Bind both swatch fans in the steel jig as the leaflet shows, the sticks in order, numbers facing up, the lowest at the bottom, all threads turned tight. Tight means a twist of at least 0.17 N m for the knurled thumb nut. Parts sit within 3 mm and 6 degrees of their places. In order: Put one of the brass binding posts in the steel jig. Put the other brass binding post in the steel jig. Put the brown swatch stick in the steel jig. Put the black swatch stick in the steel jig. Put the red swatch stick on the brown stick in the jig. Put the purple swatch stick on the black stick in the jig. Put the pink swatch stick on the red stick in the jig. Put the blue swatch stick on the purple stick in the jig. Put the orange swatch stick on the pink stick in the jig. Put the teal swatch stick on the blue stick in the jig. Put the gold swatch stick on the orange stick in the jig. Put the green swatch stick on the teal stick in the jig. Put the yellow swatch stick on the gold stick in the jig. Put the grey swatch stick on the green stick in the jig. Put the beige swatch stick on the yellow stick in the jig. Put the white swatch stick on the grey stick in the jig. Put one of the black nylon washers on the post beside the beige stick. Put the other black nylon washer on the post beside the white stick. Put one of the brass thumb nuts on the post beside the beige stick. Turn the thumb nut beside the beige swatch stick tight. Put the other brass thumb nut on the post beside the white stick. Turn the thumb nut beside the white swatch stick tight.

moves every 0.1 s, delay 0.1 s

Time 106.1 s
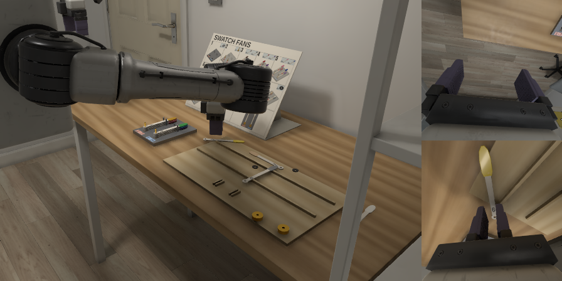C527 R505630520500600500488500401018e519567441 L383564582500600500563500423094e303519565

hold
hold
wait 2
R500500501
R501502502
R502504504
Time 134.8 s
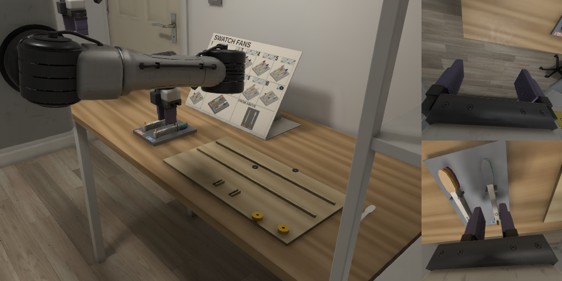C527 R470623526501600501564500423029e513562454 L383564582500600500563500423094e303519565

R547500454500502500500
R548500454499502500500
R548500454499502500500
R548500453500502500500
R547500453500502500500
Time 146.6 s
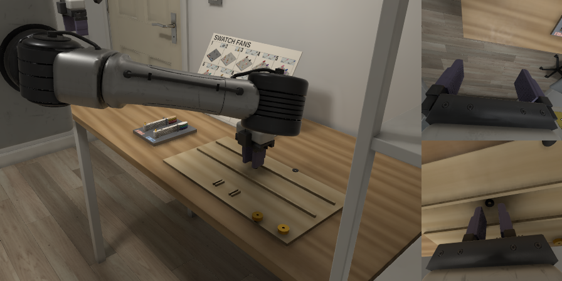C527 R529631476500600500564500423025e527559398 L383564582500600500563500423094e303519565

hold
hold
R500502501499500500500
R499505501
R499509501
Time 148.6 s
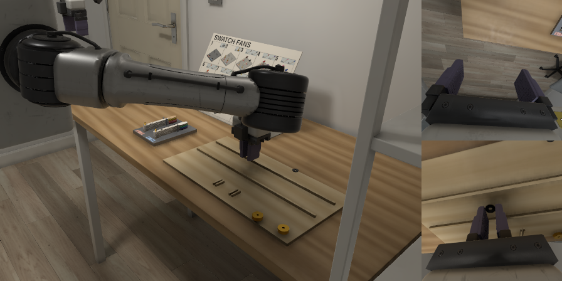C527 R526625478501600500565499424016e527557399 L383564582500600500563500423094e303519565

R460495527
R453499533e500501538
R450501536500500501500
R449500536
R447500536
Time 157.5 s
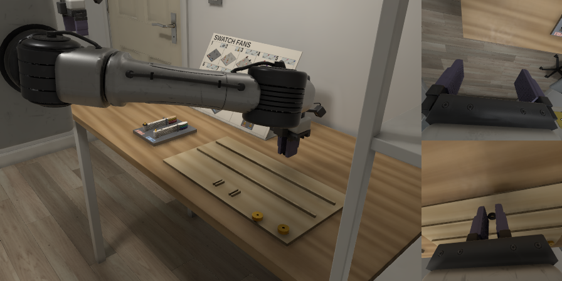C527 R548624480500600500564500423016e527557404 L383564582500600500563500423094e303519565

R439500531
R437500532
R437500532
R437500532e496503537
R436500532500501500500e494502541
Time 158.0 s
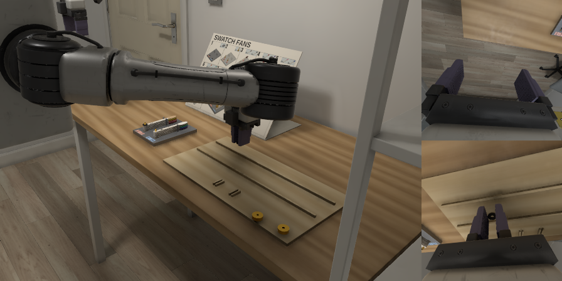C527 R515623496500600500564500423016e526558419 L383564582500600500563500423094e303519565

R436500532e491505544
R436500532e488506546
R437500532e484506549
R439500531
R441500530501500501500
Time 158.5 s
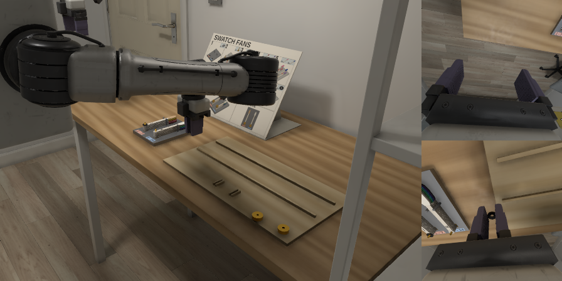C527 R481624512501600500564499423015e518561444 L383564582500600500563500423094e303519565

R449500525
R459500520
R472500514
R483501508
R493501504
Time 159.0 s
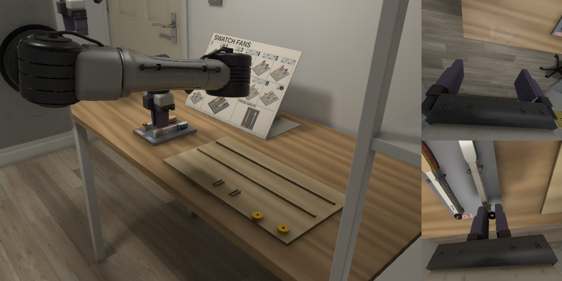C527 R458623522500600501563501423015e509564459 L383564582500600500563500423094e303519565

hold
R500500500
hold
hold
R500501499
R500503499500499499500
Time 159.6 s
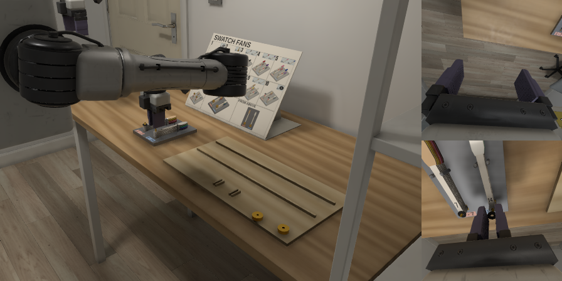C527 R457624522500600501564501423015e508564460 L383564582500600500563500423094e303519565

R500505499
R500505500
R500505500
R500505500
R500507500
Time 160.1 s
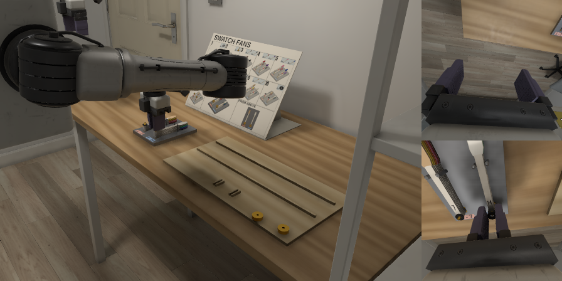C527 R457627522501600501564500423015e508565460 L383564582500600500563500423094e303519565

R500507500
R500505500
hold
hold
R500500500500500500508
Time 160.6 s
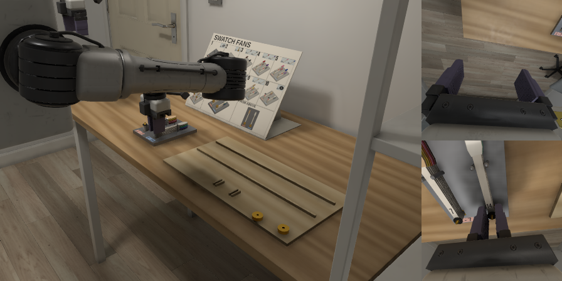C527 R457628522501600501564500423015e508566460 L383564582500600500563500423094e303519565

hold
hold
hold
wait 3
R500495500
R500490500
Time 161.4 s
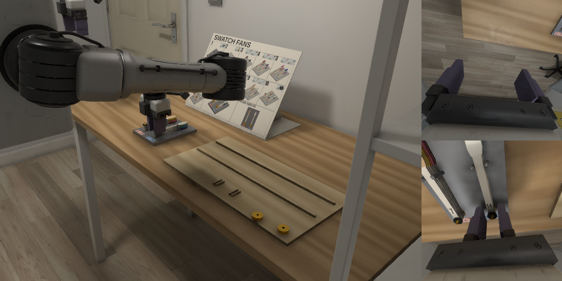C527 R457628522500600501564500423023e508566460 L383564582500600500563500423094e303519565

R500487500
R500488499
R503492495
R507497490500499500511
R514500479
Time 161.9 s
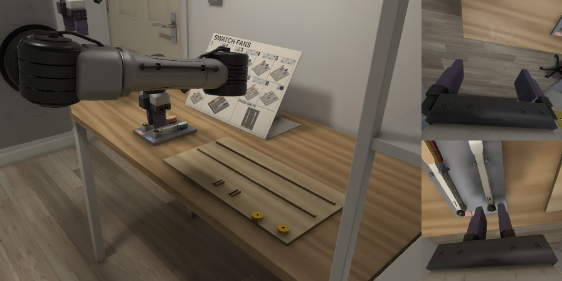C527 R458623521500600501564500423023e510563458 L383564582500600500563500423094e303519565

R520501468500498500500
R528500457499498500500
R533500449499497500500
R536500444500497500500
R537501443500497500500
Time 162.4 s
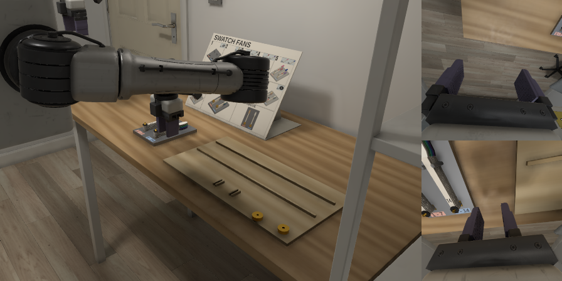C527 R472623501501600501567500426034e522561434 L383564582500600500563500423094e303519565

R537500442499497500500
R537500443499497500500e509489431
R538500442499497500500e503488429
R537500442500497500500e497489426
R537500442500497500500
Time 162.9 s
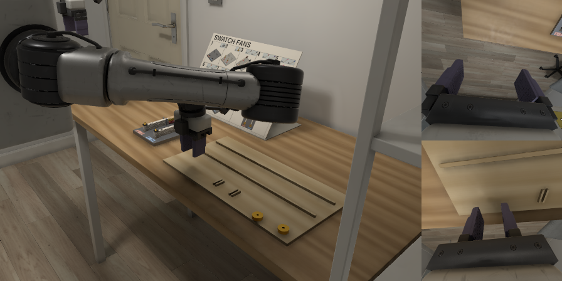C527 R492623471500600500571500430034e527556395 L383564582500600500563500423094e303519565

R537501443499497500500
R537501443499497500500
R537500443499497500500
R536500444500497500500
R535502447500498500500
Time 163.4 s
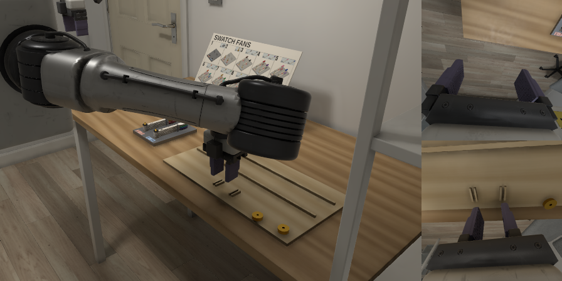C527 R513623440500600500575500434034e516552359 L383564582500600500563500423094e303519565

R530508454499498500500
R524514463499498500500
R516516475
R510514485500499499500
R505508494
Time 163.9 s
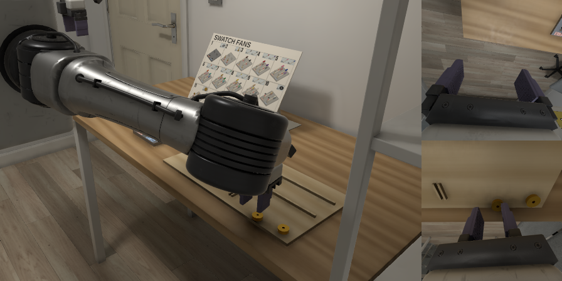C527 R526629421500600500577500437034e508552347 L383564582500600500563500423094e303519565

R501503498
hold
hold
R500502501
R501505501
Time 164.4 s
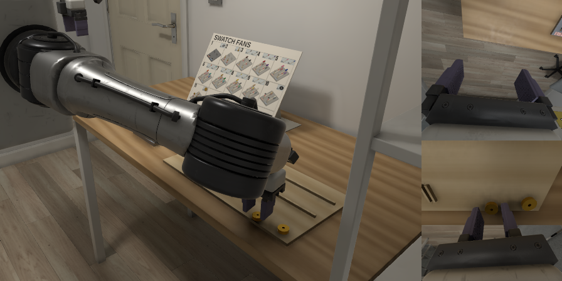C527 R527630420500600500578500437034e508553347 L383564582500600500563500423094e303519565

R500508501e504499505
R500510500
R501507500500500500500
R500505500500500501465
hold
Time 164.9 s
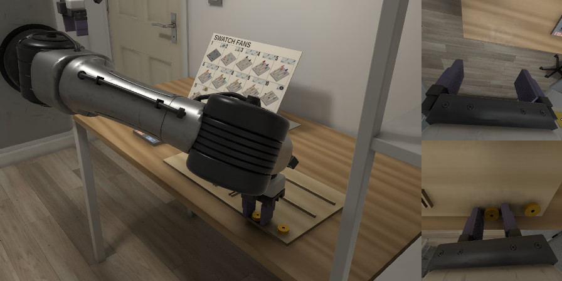C527 R527634420500600500578500437034e509553349 L383564582500600500563500423094e303519565

hold
hold
hold
hold
R500499500
R500494500
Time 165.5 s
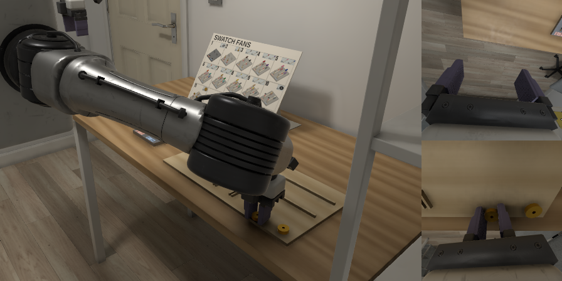C527 R527634420500600500578500437023e509553349 L383564582500600500563500423094e303519565

R499487500
R497478504499499500500
R494474511500497500500
R486480522500493500500
R479490531500490500500
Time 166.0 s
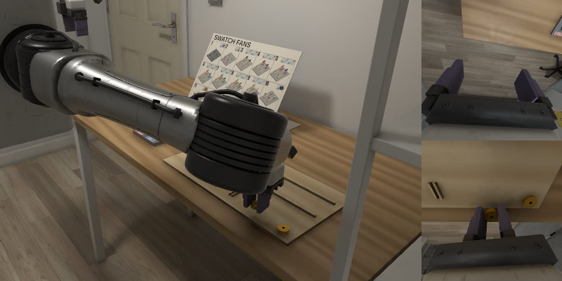C527 R525625423500600500580500439023e509551349 L383564582500600500563500423094e303519565

R472496543500487500500
R466499551500485500500e529502548
R462500556500483500500e531501557
R462500557500482500500
R461500557500482500500
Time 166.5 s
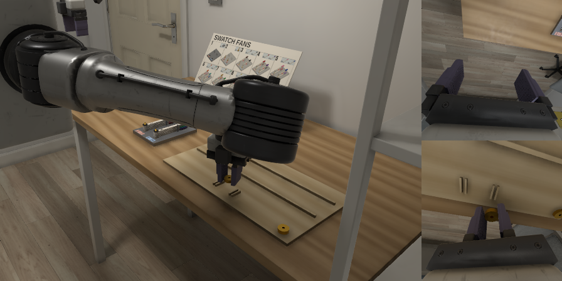C527 R507624448500600499593500463023e523553375 L383564582500600500563500423094e303520565

R461499557501483501500
R461500558501482501500
R461500557500482500500
R461500557501482500500e499504575
R461500557501483500500e493501574
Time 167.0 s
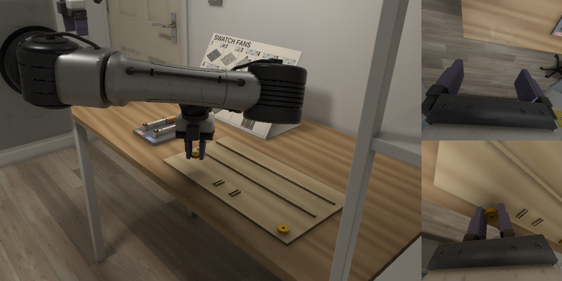C527 R486623478500600499600500495023e527556415 L383564582500600500563500423094e303519565

R462500557500483500500e486504573
R462500557500482501500e481504569
R461499558501482501500e475504567
R461499557501482500500
R462500555500483500500
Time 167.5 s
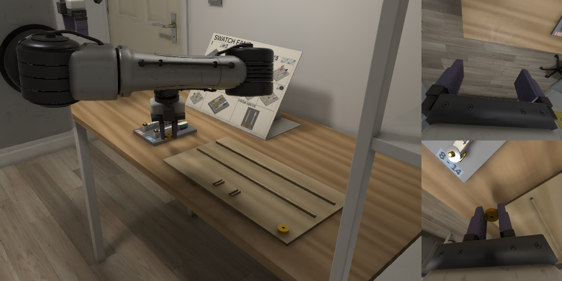C527 R464623508500600500596500527023e515558451 L383564582500600500563500423094e303519565

R464500554500484500500
R470500547501486500500
R476500537501488500500
R484500524501492500500
R491500515501495500500
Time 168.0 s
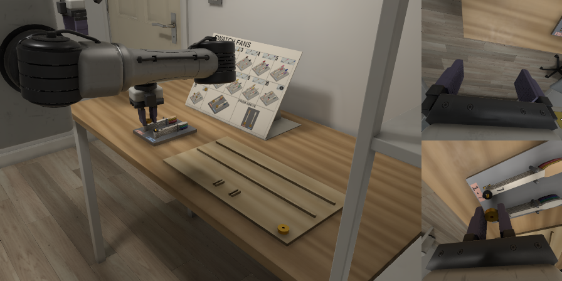C527 R447623531500600499586500551023e499560472 L383564582500600500563500423094e303519565

R497500507
hold
hold
hold
hold
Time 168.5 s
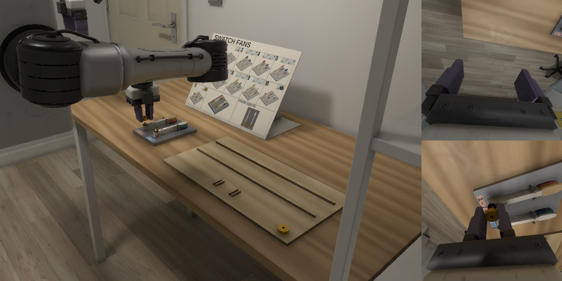C527 R446623534500600500584500554023e497560473 L383564582500600500563500423094e303519565

R500501500
R500503501
R500504501
R500503500
R500503500
R501504500
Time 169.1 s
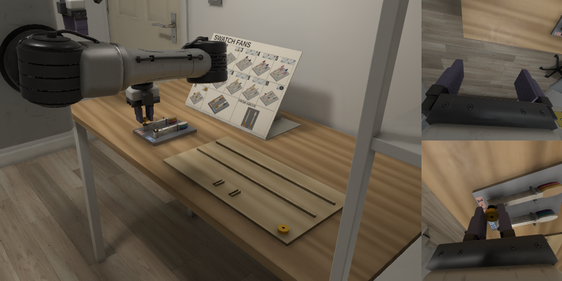C527 R446625534500600500584500554023e497561473 L383564582500600500563500423094e303519565

R500505500
R500504500
hold
hold
R501501500500525500500
